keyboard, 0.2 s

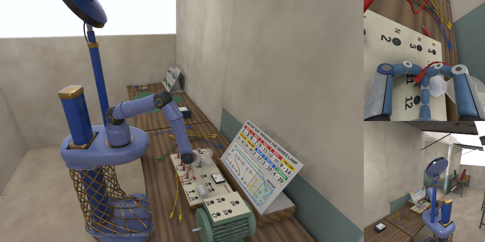R 103 837 1042, 27 60 75, 95 -27 -13, 6, tips 0 -15 131, 8 6 129, -6 6 128. Base. Camera 909, 0 48 88, 100 -1 0

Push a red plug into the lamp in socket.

> a1 s5 k6 j8 x6 thumb 0 4 -2 index -4 -2 -3 middle 4 -2 -4
